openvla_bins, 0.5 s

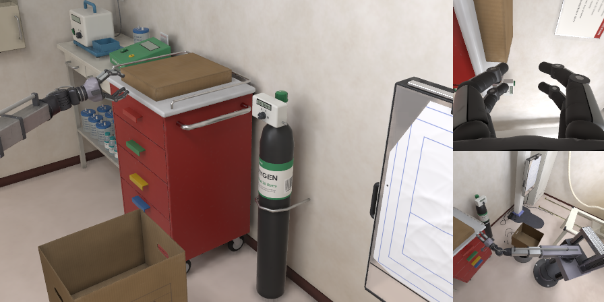R -414 -275 2083, 86 -34 39, -17 -89 -42, 46, tips 19 -38 147, 18 24 147, -18 24 146, -18 -43 146. Camera 1742, 0 -89 -46

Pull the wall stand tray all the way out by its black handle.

182 203 66 80 145 161 62 128 136 127 128 124 127 128 125 127 128 135 128
